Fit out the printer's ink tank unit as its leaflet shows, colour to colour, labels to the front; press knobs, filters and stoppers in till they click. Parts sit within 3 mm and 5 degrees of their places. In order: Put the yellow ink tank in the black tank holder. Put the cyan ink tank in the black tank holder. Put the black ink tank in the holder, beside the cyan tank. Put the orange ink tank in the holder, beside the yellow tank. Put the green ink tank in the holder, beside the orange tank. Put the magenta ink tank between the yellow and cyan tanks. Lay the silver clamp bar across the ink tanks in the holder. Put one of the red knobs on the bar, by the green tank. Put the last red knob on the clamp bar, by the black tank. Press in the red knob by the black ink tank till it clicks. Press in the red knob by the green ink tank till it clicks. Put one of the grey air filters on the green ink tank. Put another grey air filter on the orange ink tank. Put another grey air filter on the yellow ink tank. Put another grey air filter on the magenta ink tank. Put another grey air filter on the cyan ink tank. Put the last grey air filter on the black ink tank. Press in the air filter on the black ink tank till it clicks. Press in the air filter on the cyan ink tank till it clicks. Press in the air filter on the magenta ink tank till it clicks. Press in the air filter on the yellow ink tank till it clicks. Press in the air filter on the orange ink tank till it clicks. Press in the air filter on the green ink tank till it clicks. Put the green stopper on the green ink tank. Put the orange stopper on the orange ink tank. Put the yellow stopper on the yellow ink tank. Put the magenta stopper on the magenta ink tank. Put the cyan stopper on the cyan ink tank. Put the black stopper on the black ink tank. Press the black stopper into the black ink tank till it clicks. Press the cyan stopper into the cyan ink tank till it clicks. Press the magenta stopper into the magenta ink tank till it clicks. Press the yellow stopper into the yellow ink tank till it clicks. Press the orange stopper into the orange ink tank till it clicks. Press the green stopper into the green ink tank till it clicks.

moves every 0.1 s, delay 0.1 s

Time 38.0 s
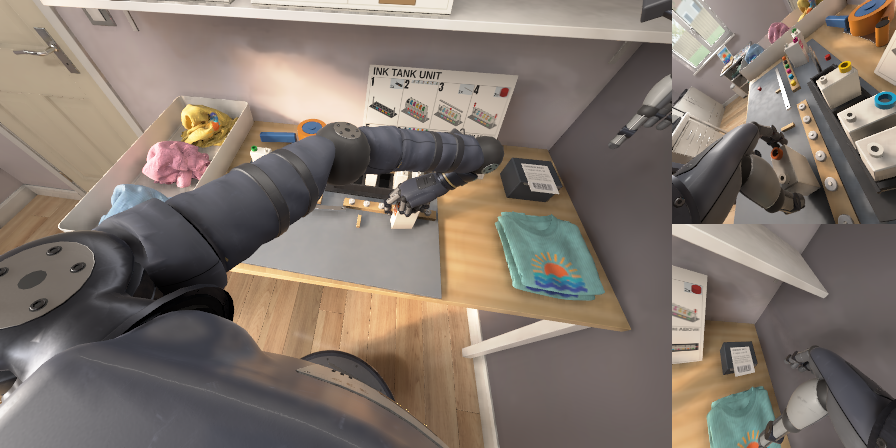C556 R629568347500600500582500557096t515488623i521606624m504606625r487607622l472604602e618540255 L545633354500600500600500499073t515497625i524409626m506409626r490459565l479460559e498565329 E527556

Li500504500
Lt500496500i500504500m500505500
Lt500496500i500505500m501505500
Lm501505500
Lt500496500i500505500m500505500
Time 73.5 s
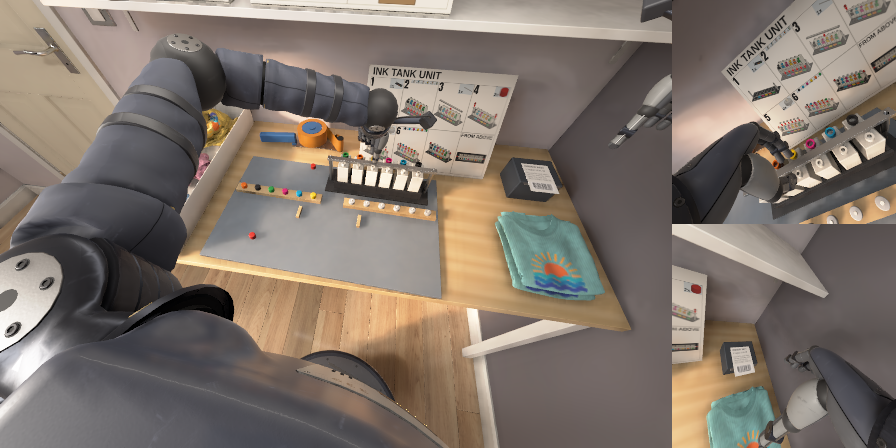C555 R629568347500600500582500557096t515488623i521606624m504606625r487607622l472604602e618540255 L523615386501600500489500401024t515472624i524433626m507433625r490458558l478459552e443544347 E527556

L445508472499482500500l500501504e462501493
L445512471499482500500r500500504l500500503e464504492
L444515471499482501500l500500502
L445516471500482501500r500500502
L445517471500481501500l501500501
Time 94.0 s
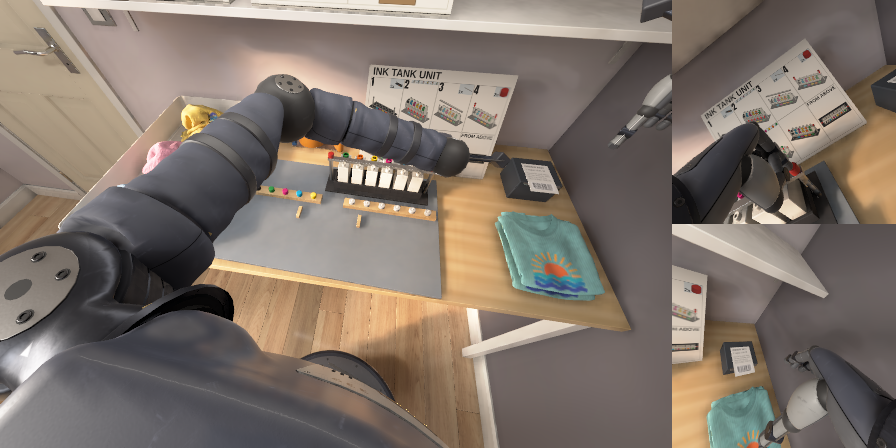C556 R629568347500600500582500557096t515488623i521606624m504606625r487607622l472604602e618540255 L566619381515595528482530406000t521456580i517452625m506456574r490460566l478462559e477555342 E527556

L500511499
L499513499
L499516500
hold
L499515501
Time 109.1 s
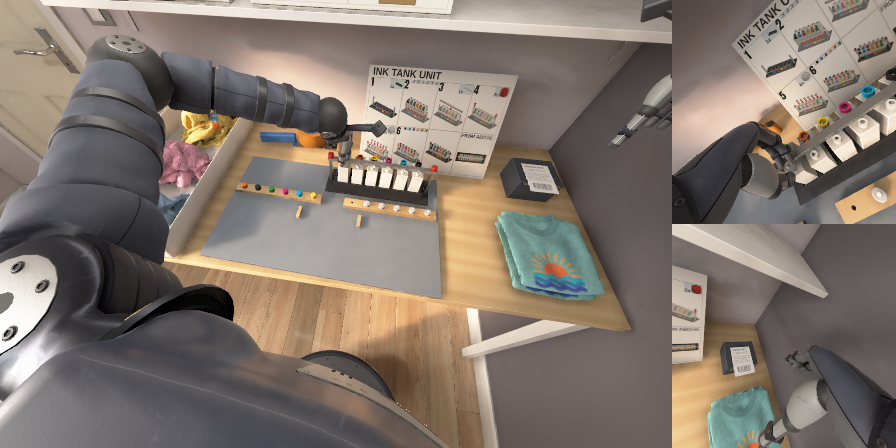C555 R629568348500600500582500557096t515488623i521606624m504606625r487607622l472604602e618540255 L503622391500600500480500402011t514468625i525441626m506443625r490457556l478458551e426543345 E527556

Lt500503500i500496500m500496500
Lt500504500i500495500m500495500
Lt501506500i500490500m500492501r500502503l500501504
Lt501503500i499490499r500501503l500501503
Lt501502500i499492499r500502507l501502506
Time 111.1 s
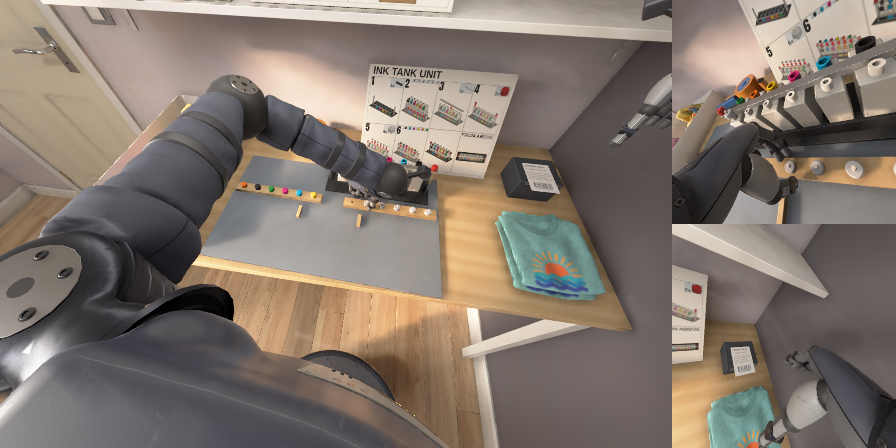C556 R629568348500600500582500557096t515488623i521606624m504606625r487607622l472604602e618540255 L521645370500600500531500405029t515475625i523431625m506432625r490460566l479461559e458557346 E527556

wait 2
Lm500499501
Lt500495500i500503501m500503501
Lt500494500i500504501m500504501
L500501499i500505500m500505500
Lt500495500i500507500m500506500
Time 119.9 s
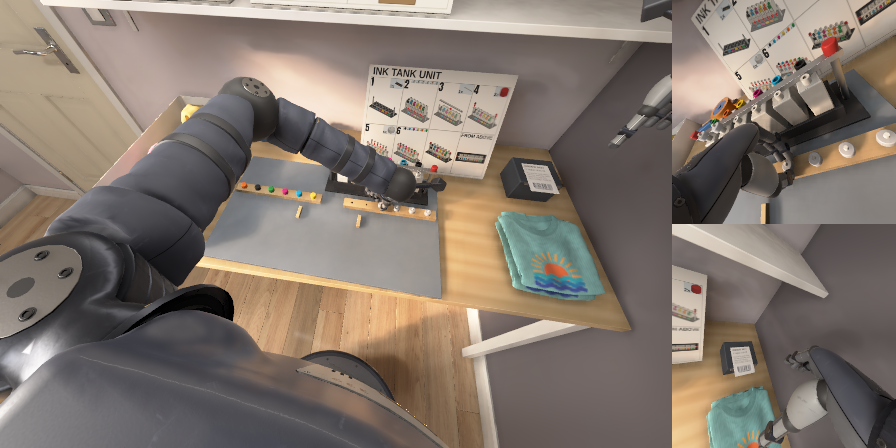C556 R629568347500600500582500557096t515488623i521606624m504606625r487607622l472604602e618540255 L532644367500600500506500400012t514464624i524438625m506435625r490460563l479460556e462557346 E527556

L496462510500504500500t501495498i499506498m500500501r500500497l500500498e486476503
Re500500499 L492458518500507500500l500500498e479471503
L489459528500511500500m499500500r500499497l500499498e472472501
L486465534500514500500m500501499l500499498
L486477533500513500500
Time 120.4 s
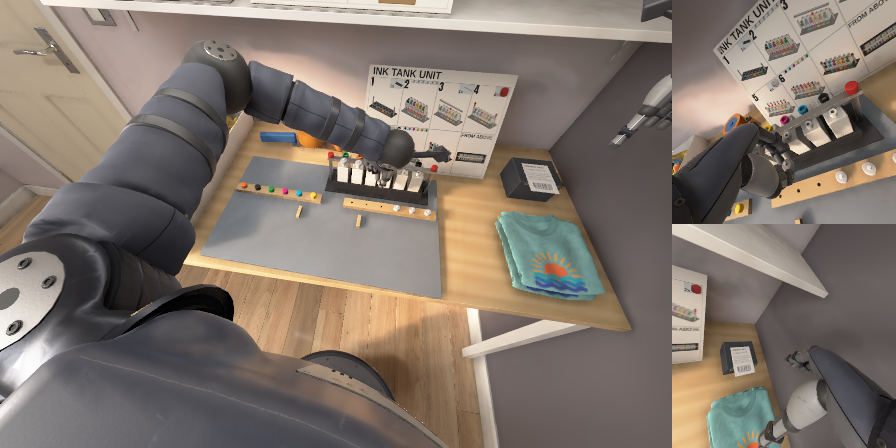C555 R629568347500600500582500557096t515488623i521606624m504606625r487607622l472604602e618539255 L529624375500600500496500400012t514464623i524439625m506436625r490460558l479460553e453544347 E527556

L489488526500510499500t502497500i499504499m500499500r500498500
L494498514500506500500t502496499l500500501
L499502505500503500500t502494499m500501500
L500502501t502496499m500499500
Li499504499r500500501
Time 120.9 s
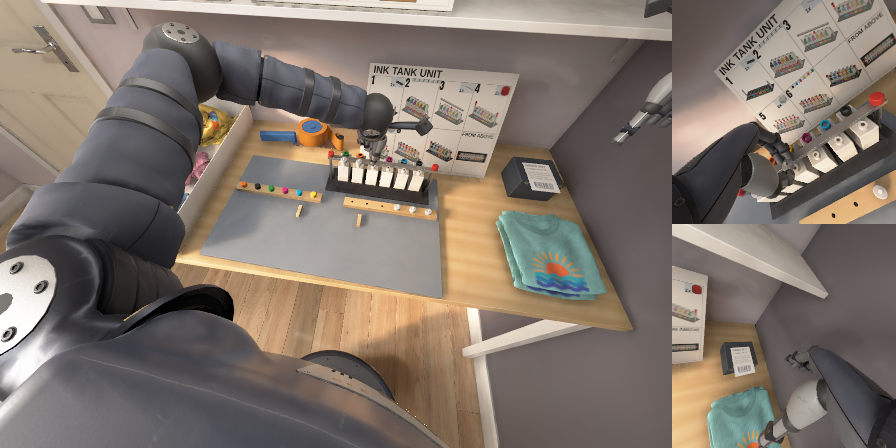C556 R629567347500600500582500557096t515488623i521606624m504606625r487607622l472604602e618539255 L524618386500600500480500402012t514464624i524438625m506436624r490458558l478459553e444541347 E527556

Lm500499500l501501501
Lr500501501
hold
L501501500
hold
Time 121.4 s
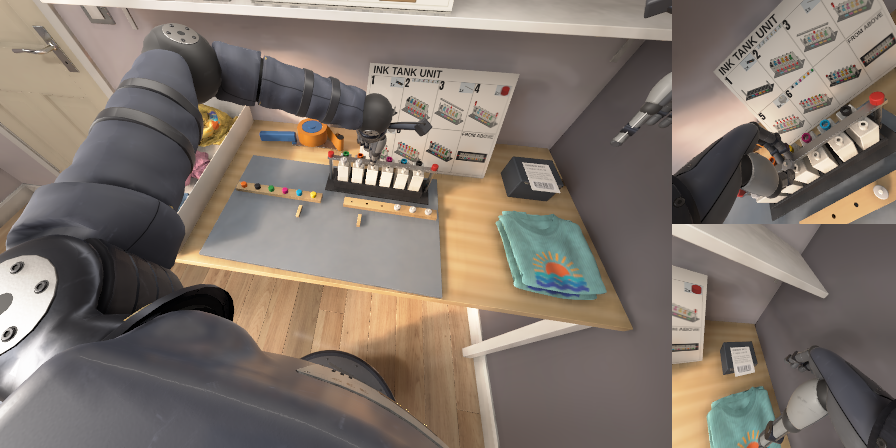C556 R629567347500600500582500557096t515488623i521606624m504606625r487607622l472604602e618539255 L524618386500600500480500402013t515465624i524438626m506435624r490458559l479460554e445541347 E527556

L501502499
L501503499
L501504499
L500504500
L500504500
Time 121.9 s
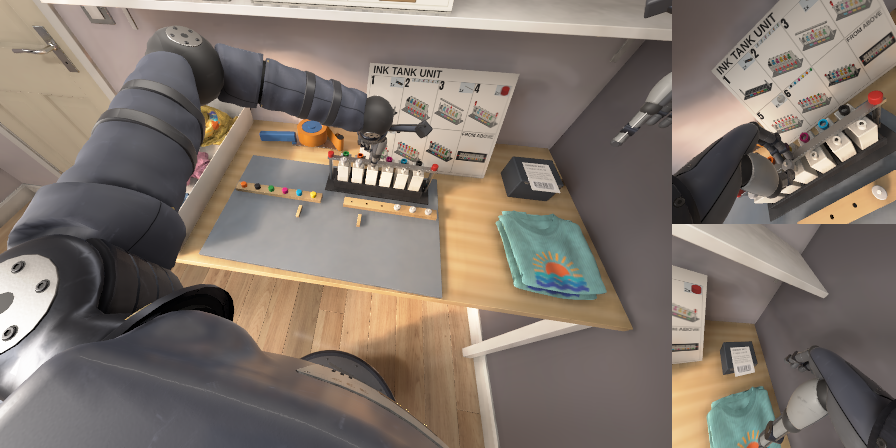C556 R629567347500600500582500557096t515488623i521606624m504606625r487607622l472604602e618539255 L525620386500600500480500402013t515465624i524438626m506435624r490458559l479460554e445542347 E527556

L500503500
hold
Lt500497499
L500500500
hold
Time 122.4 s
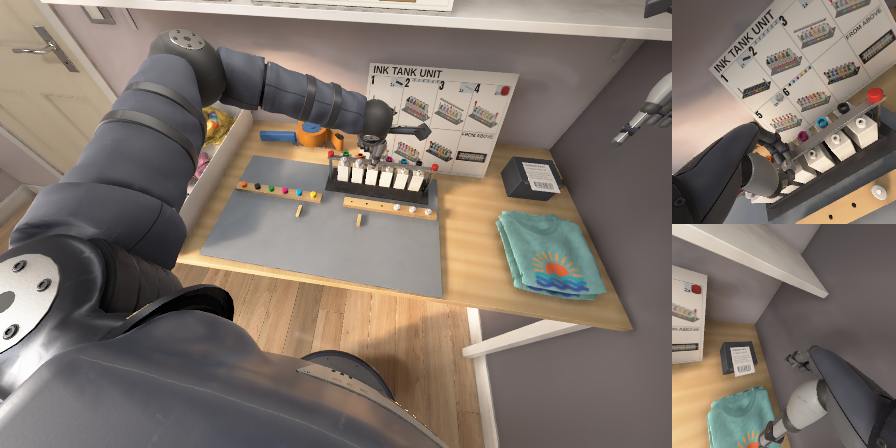C556 R629567347500600500582500557096t515488623i521606624m504606625r487607622l472604602e618539255 L525621386500600500480500402013t515465624i524438626m506435624r490458559l479460554e445543347 E527556

hold
L500502500
L500503500i500503499
L500503500t500499500i500501500
Lt500501500i500498500m500499500
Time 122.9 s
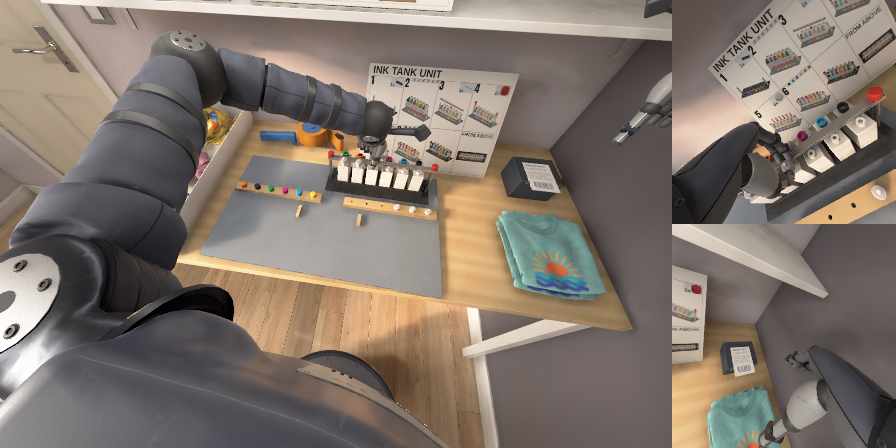C555 R629567347500600500582500557096t515488623i521606624m504606625r487607622l472604602e618539255 L525621386500600500480500402013t514465624i524439625m506435624r490458559l479460554e446543347 E527556

Lt500502500i500497500m500497500
Lt500503500i500495500m500496500
Lt500504500i500494500m500495500
Lm500499500
Li500495501m500503500
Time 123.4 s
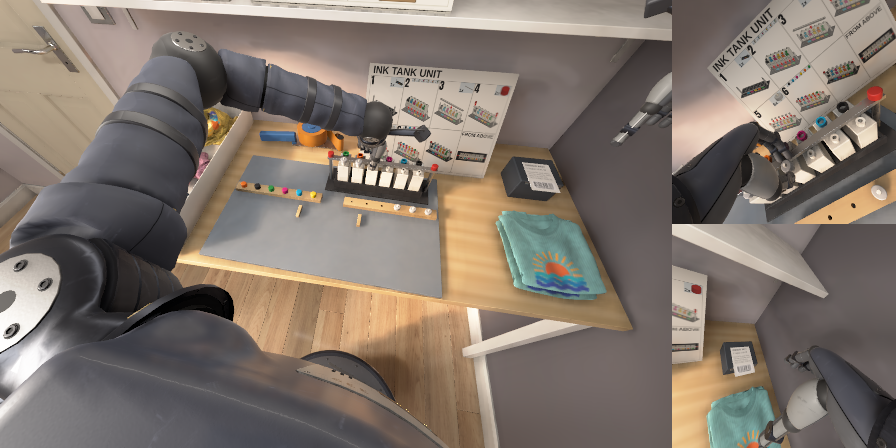C555 R629567347500600500582500557096t515488623i521606624m504606625r487607622l472604602e618539255 L525622386500600500480500402020t514469624i524436625m506431624r490458559l479460554e446543347 E527556

L500499500
L500494499500499500500i500497501
L502488498500498500500
L508483491500494500500t501503500m500499500r500500502l500500502
L515484482500488500500t501504501m500498501r500500503l500502503
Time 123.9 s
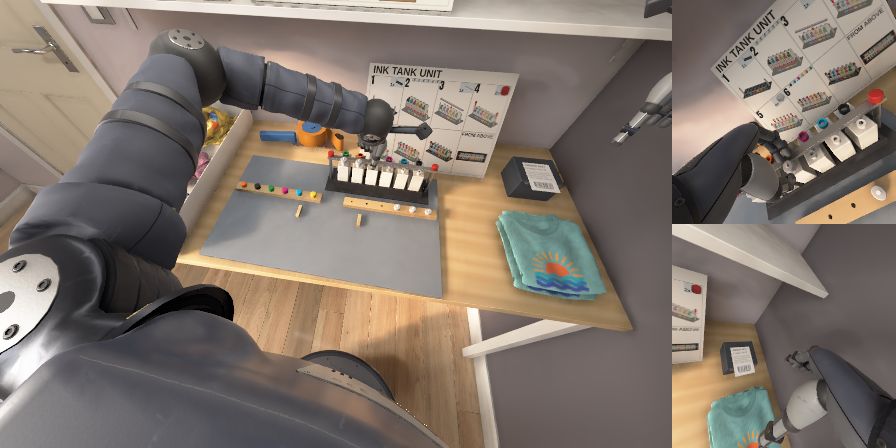C556 R629567347500600500582500557096t515488623i521606624m504606625r487607622l472604602e618539255 L525619386500600500481500402023t514470624i524431626m506434624r490458559l479460554e445542347 E527556

L524497473500481500500m500497501r500500504e537497499
L530513468500476500500t501503500l501501503e550506497
L529529468500476501500
L525539471500480501500r499500502
L518543479500485500500l500500501
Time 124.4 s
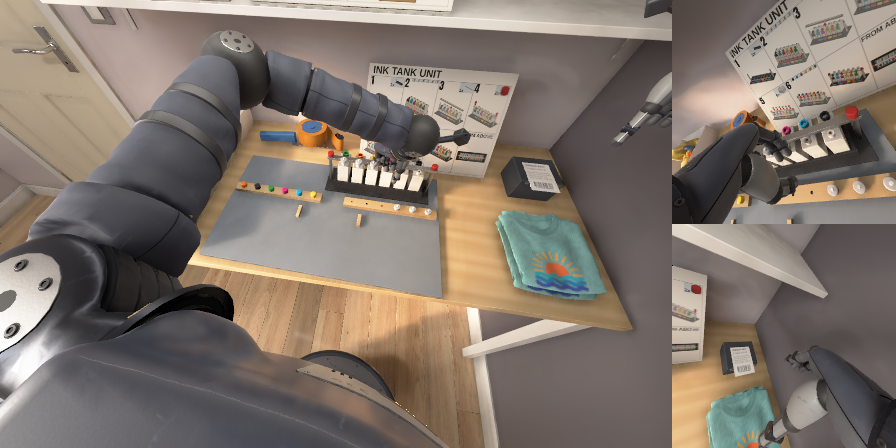C555 R629567348500600500582500557096t515488623i521606624m504606625r487607622l472604602e618539255 L537621372500600500515500401029t515475624i524431626m506431625r490458563l479462558e465544346 E527556

L511542486500490500500l500500501e527529491
L505536493500495500500r500501501e517523493
L503528497l500499501e509516495
L501517499
L500510500r500501501
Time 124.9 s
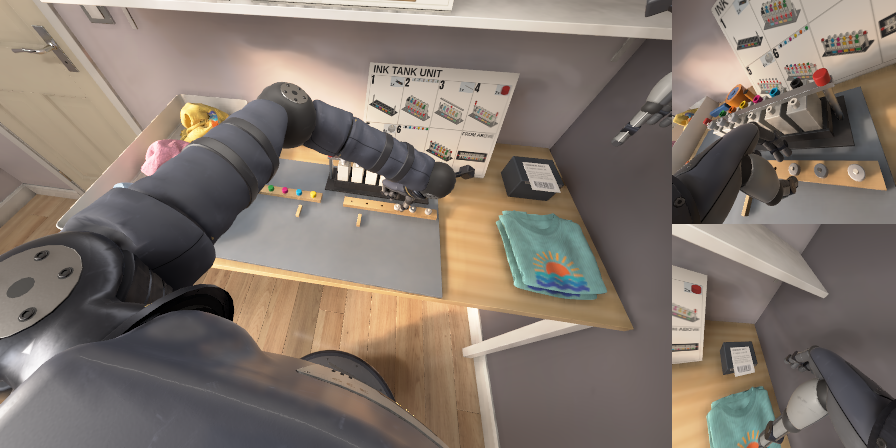C556 R629567347500600500582500557096t515488623i521606624m504606625r487607622l472604602e618539255 L543641365500600500531500405029t515475624i524431626m506431625r490459565l479461559e478558341 E527556

hold
L500501500
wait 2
Lt500496500i500507499m500504500
hold
Lt500496500m500504500
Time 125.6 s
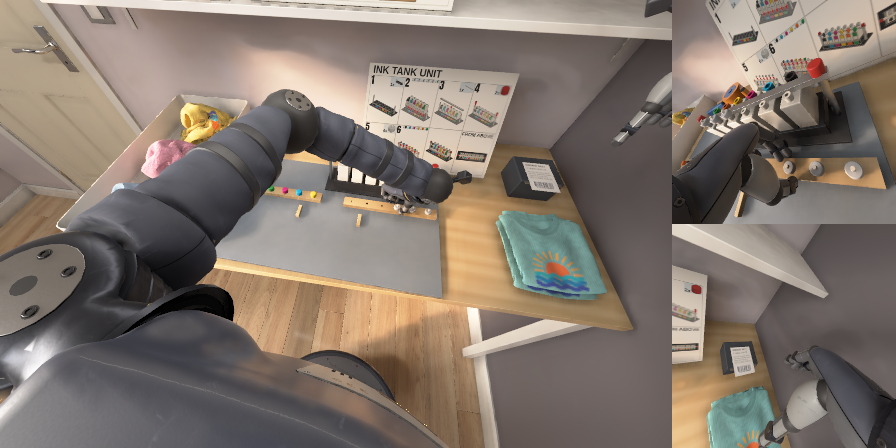C555 R629567348500600500582500557096t515488623i521606624m504606625r487607622l472604602e618539255 L543644365500600500531500405028t515475624i524432626m506432625r490460566l479461560e479559341 E527556

Lt500496500i500504500m500504500
Lt500496500i500504500m500504500
Lm500504500
L500500499500499500500i500504500m500504500
Lt500501500i500499500m500504501
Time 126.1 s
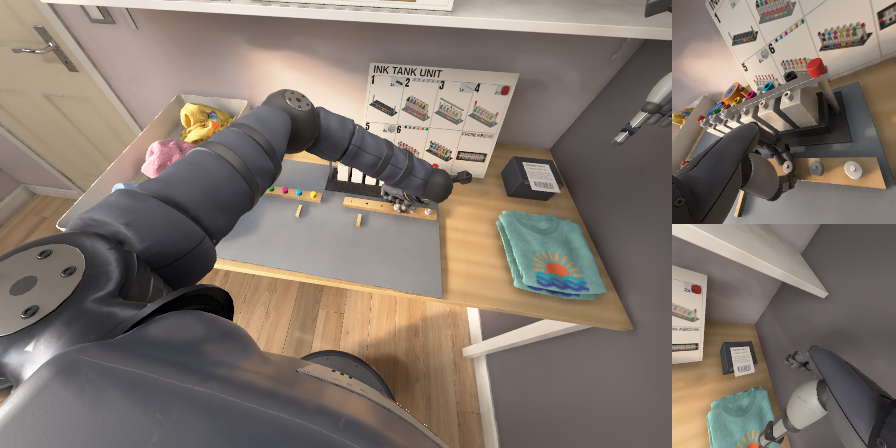C555 R629567347500600500582500557096t515488623i521606624m504606625r487607622l472604602e618539255 L543644365500600500531500405015t515469624i524440625m506438625r490460566l479461560e479559341 E527556

Lm500504501
L500501500m500504500
Lm500505500
Lm500503500
Lt500494499i499502499m500501499r500500499
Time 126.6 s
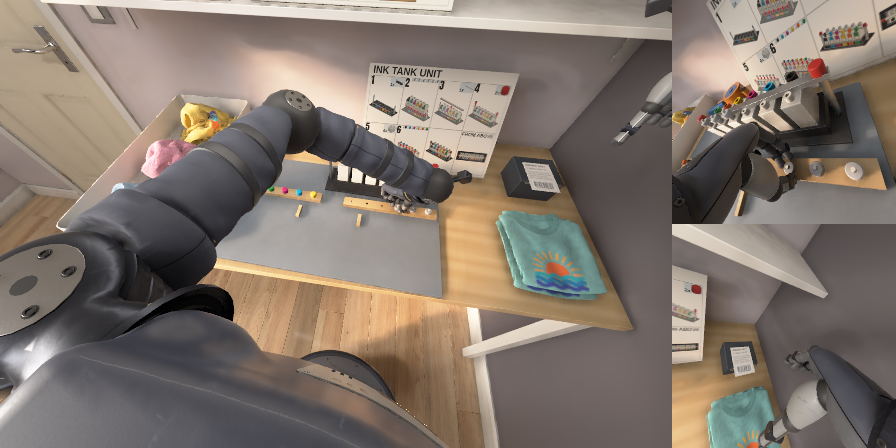C555 R629567348500600500582500557096t515488623i521606624m504606625r487607622l472604602e618539255 L543644366500600500532500405015t515471625i524439625m506444625r490460566l479461560e479559341 E527556

Lt501489497i499504499m500502498r500500497l500500498
Lt501487496i499506498m500504497l501500497
Lm500505498r500500497
L500499500t501489497r500500497l501499497
L500496500r500500497
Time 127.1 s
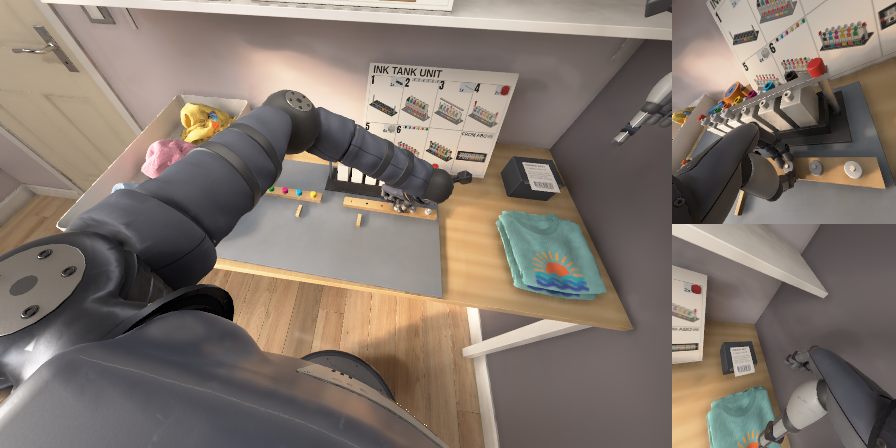C555 R629567348500600500582500557096t515488623i521606624m504606625r487607622l472604602e618539255 L543644365500600500532500405011t515468624i523441625m506443625r490460563l479461557e479559341 E527556

L499487502500501500500t500492498i499503499r500500497l500500498
L498474504500503500500r500499497l500500498
L496463509500507500500t500492498l500500498e485473507
L493456515500512500500r500499497l500499498
L489456524500519500500
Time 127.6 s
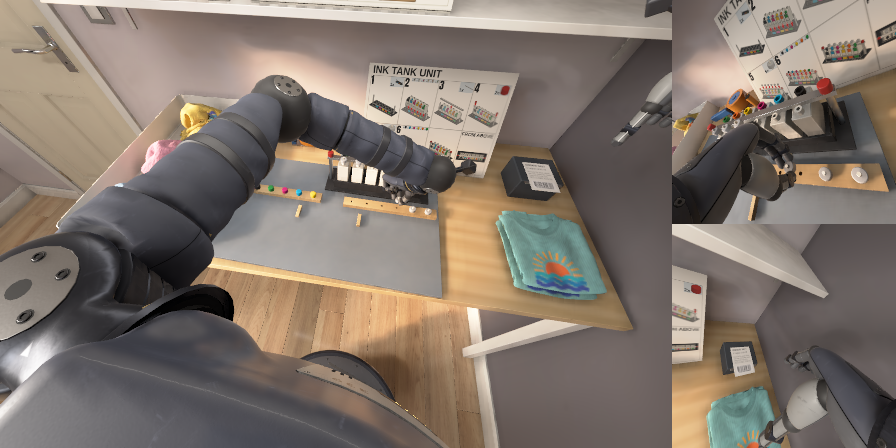C556 R629567348500600500582500557096t515488623i521606624m504606625r487607622l472604602e618539255 L542632368500600500525500403011t515468624i523441625m506444625r490460559l479460553e472550344 E527556

L485461532500526500500t500491497i500504499r500499498l500499498
L485472533500526500500t500490497
L487486528500522499500r500499499e468490503
L492497518500515499500r500498499
L496502508500507500500
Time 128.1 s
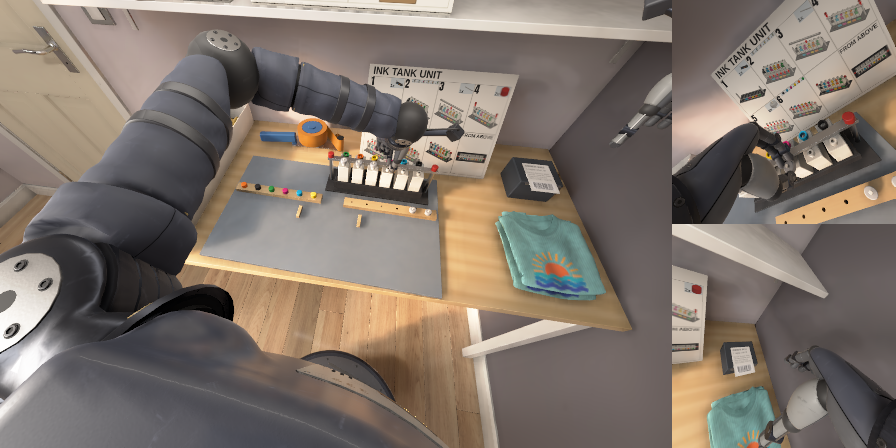C556 R629567347500600500582500557096t515488623i521606624m504606625r487607622l472604602e618539255 L536617382500600500487500401010t515467624i524441625m506443625r490459556l478459551e457542347 E527556

L500503502500502500500
hold
hold
hold
L500500502
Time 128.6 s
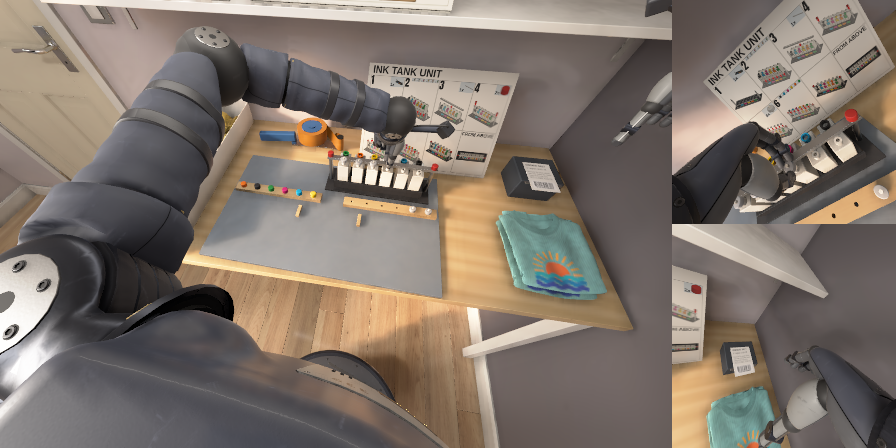C556 R629567347500600500582500557096t515488623i521606624m504606625r487607622l472604602e618539255 L535618384500600500480500402010t515467624i524441625m506443625r490457556l478459551e454542347 E527556

L500501503
L500503502
L500505501
L500505501
L500505500
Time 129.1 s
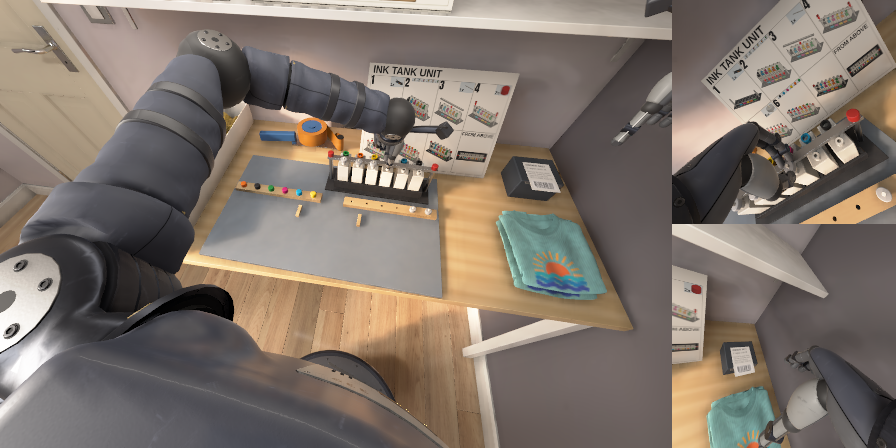C556 R629567347500600500582500557096t515488623i521606624m504606625r487607622l472604602e618539255 L535619385500600500480500402010t515467624i524441625m506443625r490457556l478459551e455543347 E527556

hold
hold
hold
hold
L499501500t502491498i499504499m500506498
L499503500t501493498i499503499m500505498
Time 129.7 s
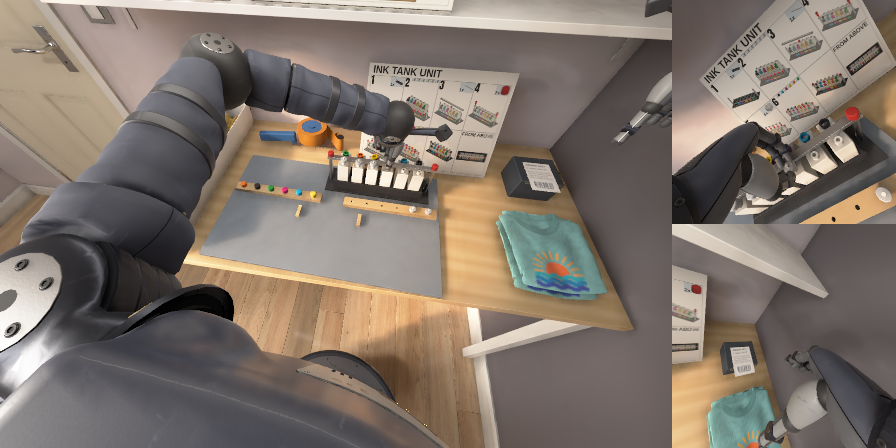C556 R629567347500600500582500557096t515488623i521606624m504606625r487607622l472604602e618539255 L535620385500600500480500402010t515467624i524441625m506443625r490457556l478459551e455544347 E527556

L500503500t500498499i500501499m500501499
Lt499500500i500499500m500499500
Lt499501500i500497500m500497500
Lt500503500i500496500m500496500
Lt500504500i500495500m500495500
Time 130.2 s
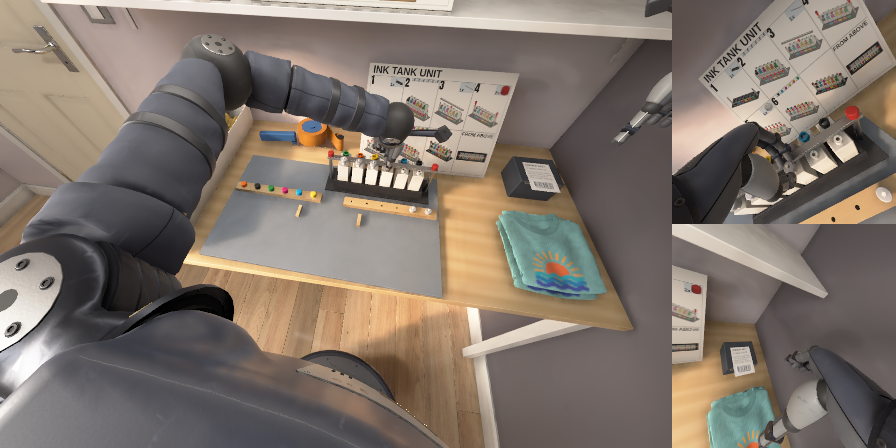C555 R629567348500600500582500557096t515488623i521606624m504606625r487607622l472604602e618539255 L535621385500600500480500402013t515469624i524440625m506443625r490457556l478459551e455544347 E527556

Lt500506500i500495500m500491500r500502504l500500503
Lt500503500l500501503
Li500497500r500502507l501502506
hold
L500499500l500500503
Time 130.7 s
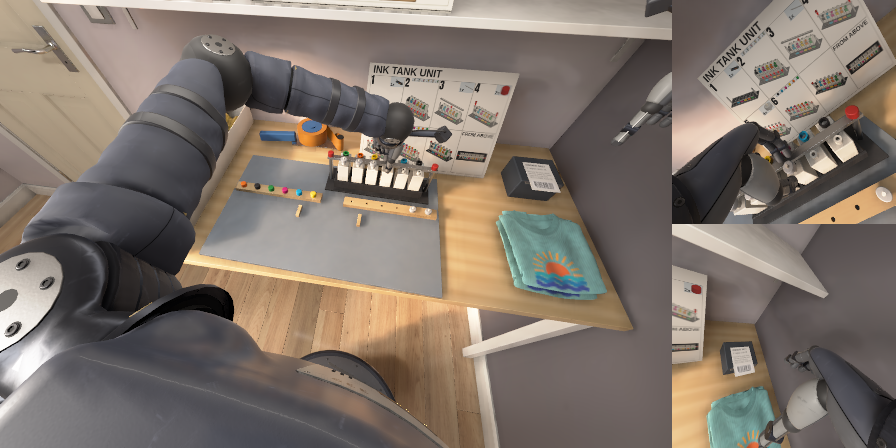C556 R629567347500600500582500557096t515488623i521606624m504606625r487607622l472604602e618539255 L535621385500600500480500402026t515474624i524433625m506433625r490459560l478460555e455544347 E527556

L501494499i500500501r500500502l500500502
L503489497500498500500t500501500i500499500m500499500r500500502l500500502
L509486489500492500500i500499500
L517489480500487500500i500499500r500500502e525493497
L525500471500481500500e540498494
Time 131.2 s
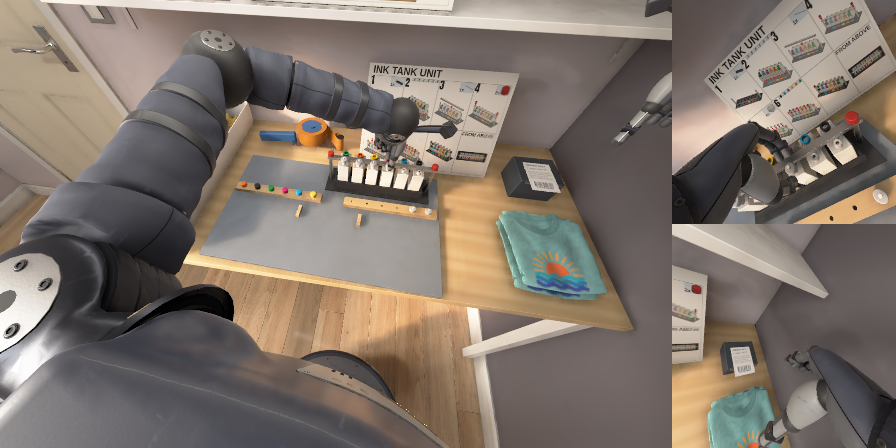C556 R629567347500600500582500557096t515488623i521606624m504606625r487607622l472604602e618539255 L537618383501600500485500401028t515475624i524432625m506432625r490460565l478461559e457542347 E527556

L530513467500477501500
L529528467500478501500
L525538471500481500500
L518542478500485500500
L512540485500490500500e527529486
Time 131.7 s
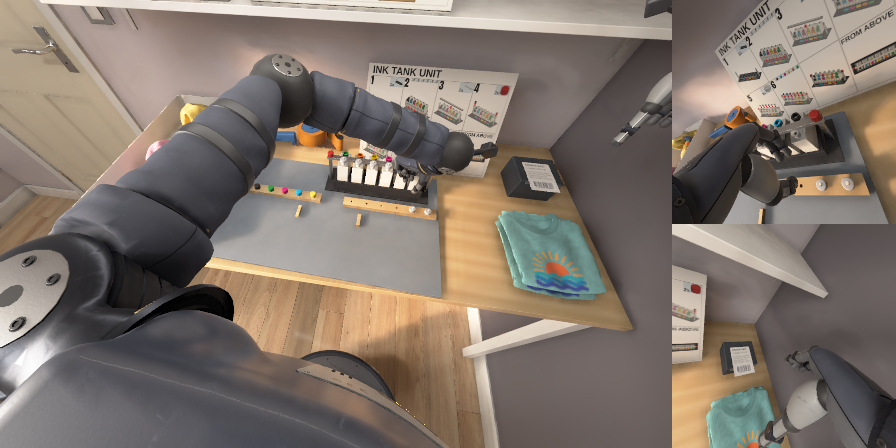C556 R629567347500600500582500557096t515488623i521606624m504606625r487607622l472604602e618539255 L551629366500600500525500403029t515475624i524431625m506431625r490460566l478460559e483553340 E527556

L506534492500495500500e518520489
L503526497500498500500
L501517499
L500510500
hold
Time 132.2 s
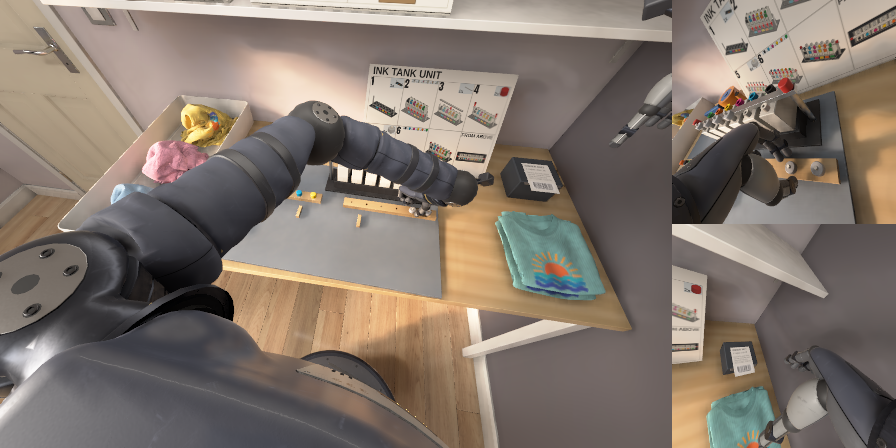C555 R629568347500600500582500557096t515488623i521606624m504606625r487607622l472604602e618539255 L554644363500600500532500405029t515475624i524431625m506431625r490460566l478460559e489561336 E527556

hold
hold
Lt500496500i500504500m500504500
hold
Li500505500
Lt500497500i500505500m500504500
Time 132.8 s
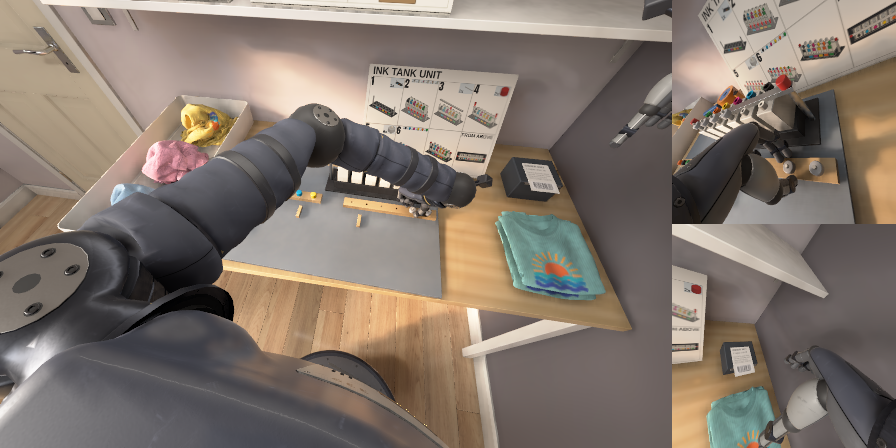C556 R629568347500600500582500557096t515488623i521606624m504606625r487607622l472604602e618539255 L554645363500600500532500405023t515473624i524434625m506435625r490460566l478460559e489562336 E527556

Lt500497500i500505500
Lt500497500i500505500m500504500
Lt500497500i500505500m500504500
Lt500497501i499500500m500504501
Lt500501501i499500500m500504501
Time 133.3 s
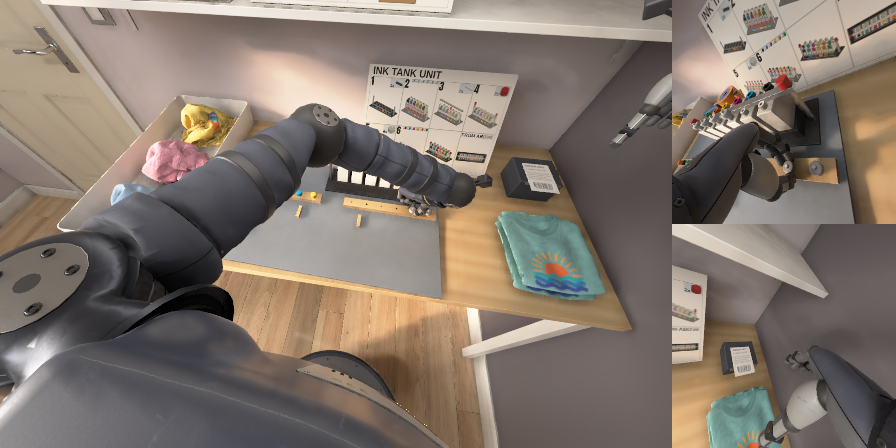C556 R629568347500600500582500557096t515488623i521606624m504606625r487607622l472604602e618539255 L554645363500600500532500405014t515469624i524440626m506440625r490460566l478460559e489562336 E527556

L500501499t500499499i499502499m500499500
Lt501494498i500505499m500501499r500500499
Lt501489497i500506499m500503498r500500497l501500498
Lt501487497i499507498m500505498
Lt501488497r500500497l501500497
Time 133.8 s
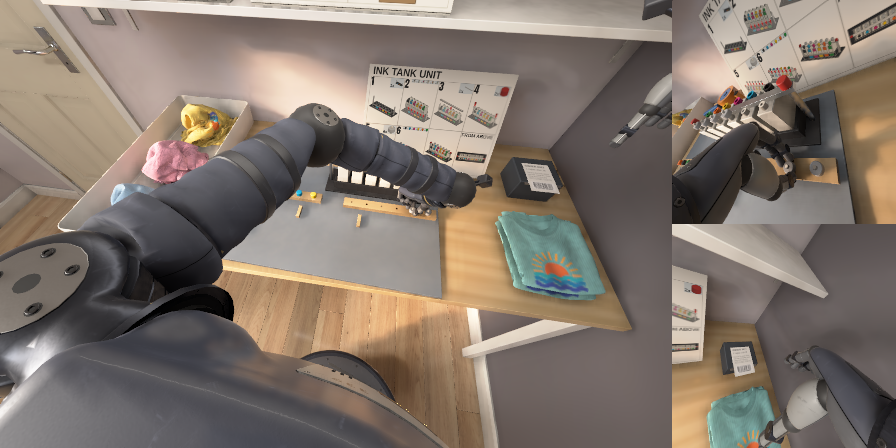C555 R629568348500600500582500557096t515488623i521606624m504606625r487607622l472604602e618539255 L554644363500600500532500405011t515467624i524441626m506441625r490460564l479460558e489562336 E527556

L500500500i499507498m499506498r500500497
L500497500l500500498
L499487501500501500500r500500497l500500498
L498475503500503500500
L495464509500507500500i498507497m500503498r500500497l500499498
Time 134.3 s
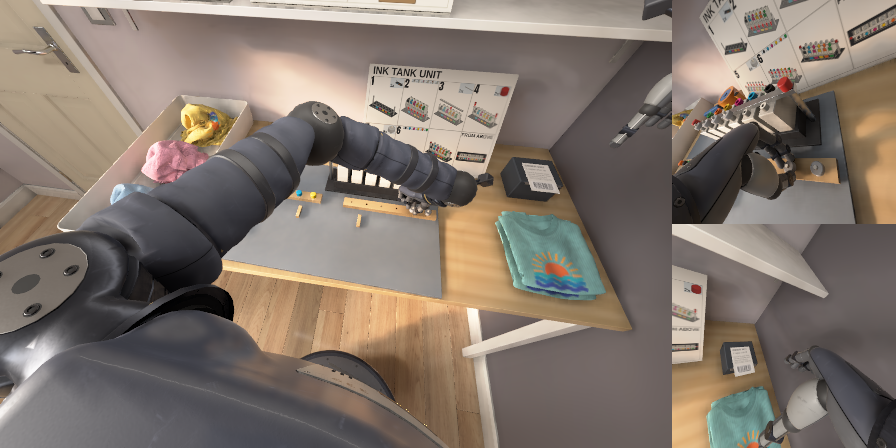C556 R629568347500600500582500557096t515488623i521606624m504606625r487607622l472604602e618539255 L554642363500600500531500405010t515467624i525442626m506443625r491460561l479460555e488560336 E527556

Re500500499 L492456516500512500500e476468514
Re500500499 L489455525500519500500r499499498l500499498e467466515
L485460532500526500500e460470514
L484472533500526500500
L487486527499522500500r500499499l500499498
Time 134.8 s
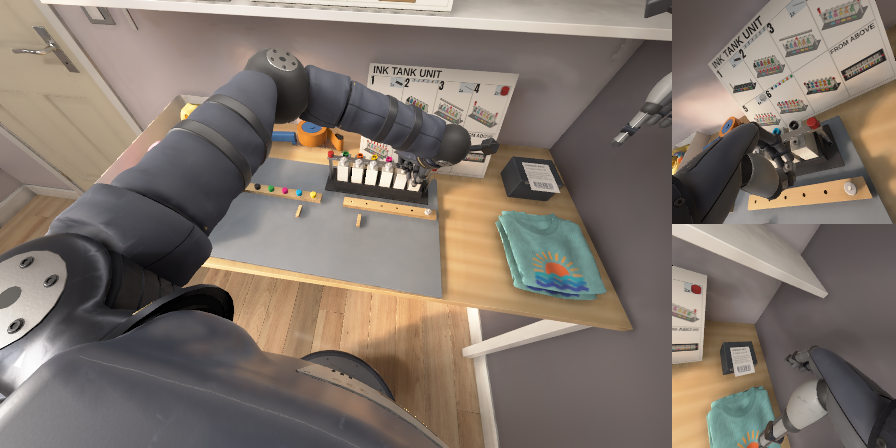C555 R629567348500600500582500557096t515488623i521606624m504606625r487607622l472604602e618539255 L549620374500600501503501400010t515467624i524442625m505443624r490459558l479459552e474544344 E527556

L492496518500515500500
L496503509500507500500
L499504502500502500500r500499499
L501502500
L500501500
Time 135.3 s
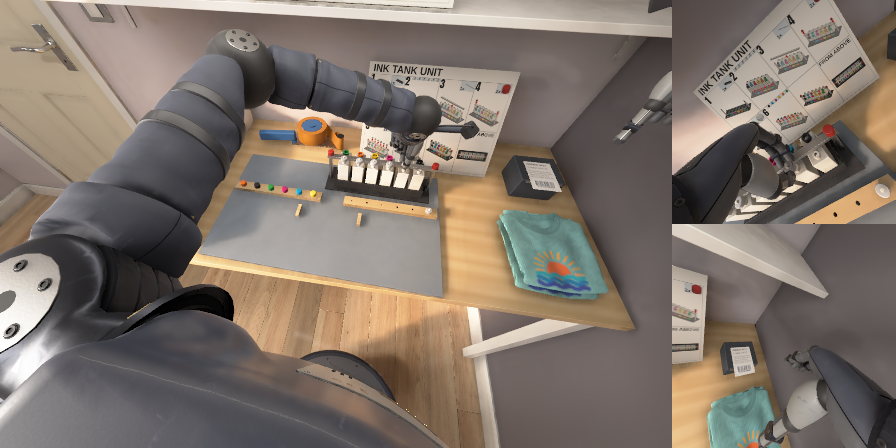C556 R629566347500600500582500557096t515488623i521606624m504606625r487607622l472604602e618538255 L545617382500600500480500402010t515467624i524442625m505443624r490458557l478458551e464542346 E527556

hold
hold
L500500501
L501501501
L501503501
L501504501
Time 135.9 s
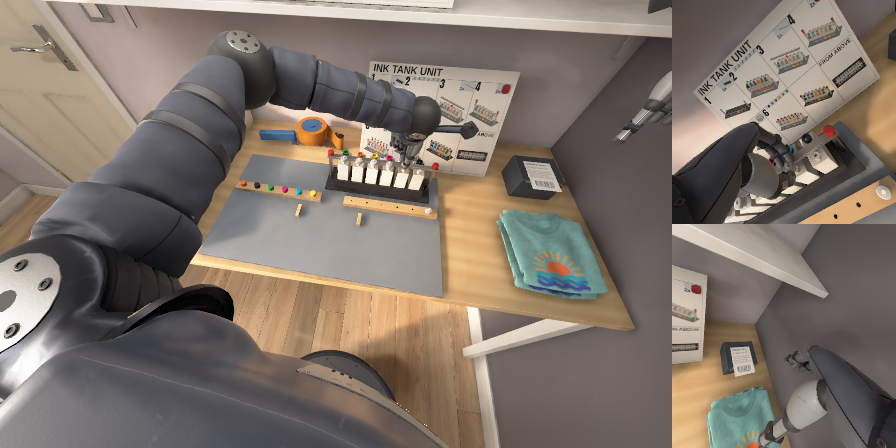C556 R629566347500600500582500557096t515488623i521606624m504606625r487607622l472604602e618538255 L546617382500600500480500402010t515467624i524442625m505443624r490458556l478458551e464543346 E527556

L500505501
L500504500
hold
hold
L500500500
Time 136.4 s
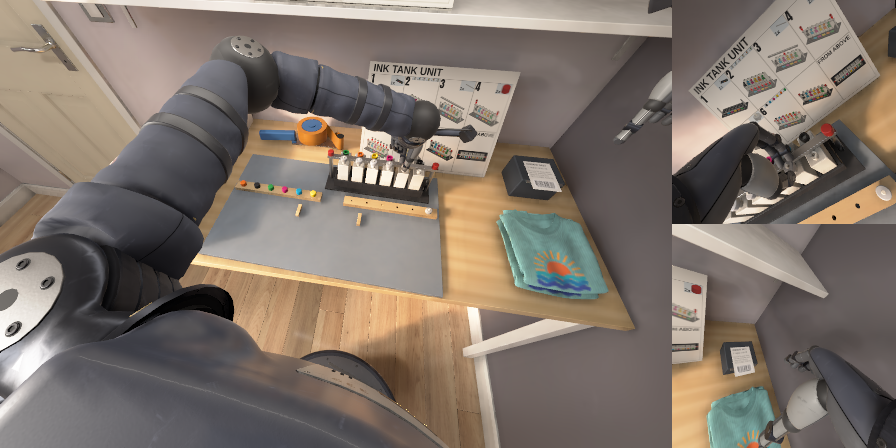C556 R629566347500600500582500557096t515488623i521606624m504606625r487607622l472604602e618538255 L546619383500600500480500402010t515467624i524442625m505443624r490458556l478458551e465544346 E527556

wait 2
L500502500
L500503500t502491497i498506498m501502499
L500503500t501497500i499502500m500501500
Lt500501500i500499500m500499500
Lt500502500i500498500m499498500
Lt500503500i500497500m500496500
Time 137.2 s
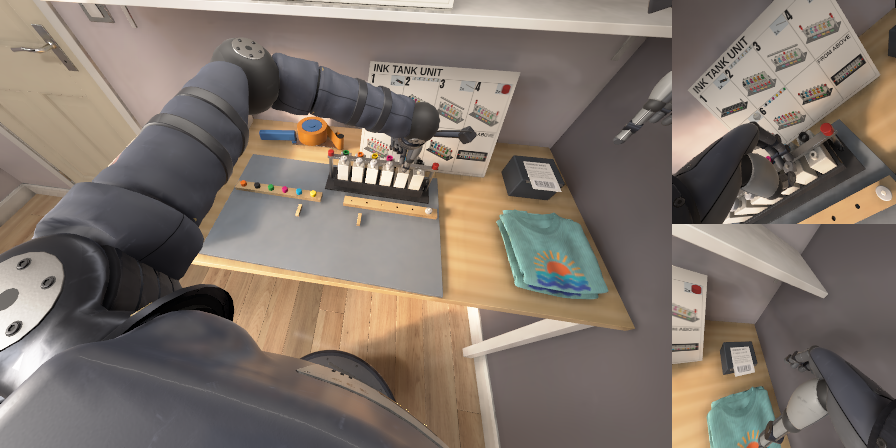C555 R629566348500600500582500557096t515488623i521606624m504606625r487607622l472604602e618538255 L546620383500600500480500402012t515468625i524441626m506443625r490458556l478458551e465544346 E527556

Lt500504500i500496500m500495500
Lt500506500i500493500m500492501r500500503l500502504
Lt500504500i500491500m501494501r500501504l500501503
Li500492500m501496501r500502507l501502506
Li500498500m501498500r500501504l500501503
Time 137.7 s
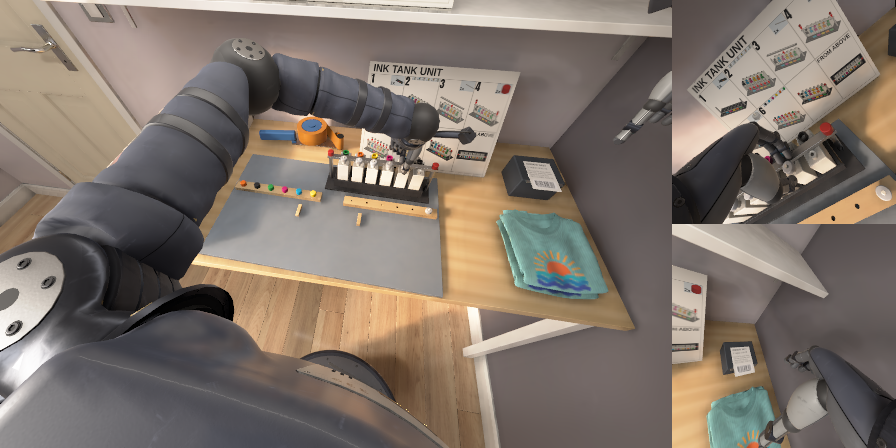C556 R629566347500600500582500557096t515488623i521606624m504606625r487607622l472604602e618538255 L546620383500600500480500402026t514474625i524434625m506434625r490458559l478460553e465545346 E527556

L500499500i500501500m500499500r500500504l500500502
L501494499i500502500r500500502l500500502
L503489496i500501500m500499500r500500502
L509487489r500500502
L517490480i500499500m500499500r500500502l500500502
